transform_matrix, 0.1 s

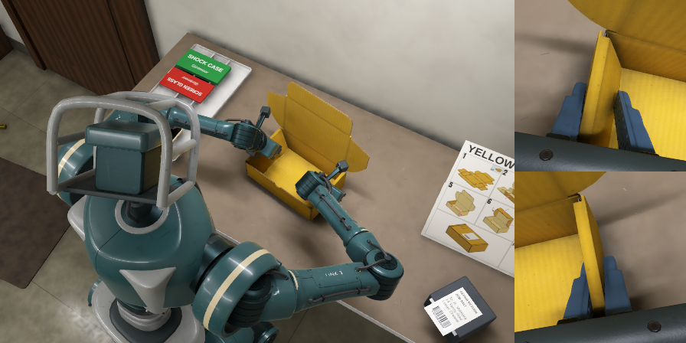R 522 -116 35, 54 0 -84, -1 -100 -1, 9. L 528 109 46, 55 -1 -84, -1 -100 1, 30. Base. Camera -171 -498 1366, 39 37 -84, 65 -76 -4
right matrix: 0.840 -0.015 0.543 0.522 -0.016 -1.000 -0.003 -0.116 0.543 -0.006 -0.840 0.035; gripper: 0.009
left matrix: 0.836 -0.009 0.549 0.528 -0.004 -1.000 -0.010 0.109 0.549 0.006 -0.836 0.046; gripper: 0.030
base: 0.000 0.000 0.000

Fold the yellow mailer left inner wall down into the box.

right matrix: 0.832 -0.017 0.555 0.522 -0.016 -1.000 -0.006 -0.116 0.555 -0.004 -0.832 0.031; gripper: 0.000
left matrix: 0.836 -0.009 0.549 0.528 -0.005 -1.000 -0.009 0.107 0.549 0.005 -0.836 0.043; gripper: 0.029
